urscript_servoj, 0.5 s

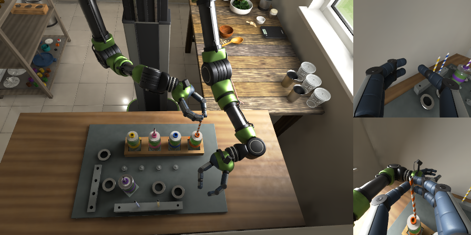R joints -41 5 112 50 -50 54, 514 222 1180, 79 58 -21, 59 -81 0, 3, tips 0 -11 145, 12 9 147, -12 10 147. L joints 20 33 50 82 -97 -1, 753 233 1071, 78 -59 -18, -60 -80 1, 24, tips 0 21 145, 12 -20 147, -12 -20 146. Torso joints 739. Base. Camera 890 77 1808, -50 7 -86, 4 100 6
servoj([-0.7102, 0.0790, 1.9471, 0.8684, -0.8665, 0.9347]) # right
rq_move(248) # right
set_thumb([0.000, -0.011, 0.145]) # right
set_index([0.012, 0.009, 0.147]) # right
set_middle([-0.012, 0.010, 0.147]) # right
servoj([0.3564, 0.5827, 0.8698, 1.4257, -1.6914, -0.0149]) # left
rq_move(207) # left
set_thumb([0.000, 0.021, 0.145]) # left
set_index([0.012, -0.020, 0.147]) # left
set_middle([-0.012, -0.020, 0.146]) # left
set_torso([0.739])
set_base([0.000, 0.000, 0.0000])

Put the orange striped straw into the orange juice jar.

servoj([-0.7309, 0.0778, 1.9384, 0.8703, -0.8483, 0.9272]) # right
rq_move(255) # right
set_thumb([0.000, -0.007, 0.144]) # right
set_index([0.012, 0.006, 0.145]) # right
set_middle([-0.012, 0.006, 0.146]) # right
rq_move(206) # left
set_index([0.012, -0.020, 0.146]) # left
set_base([0.000, 0.000, 0.0003])
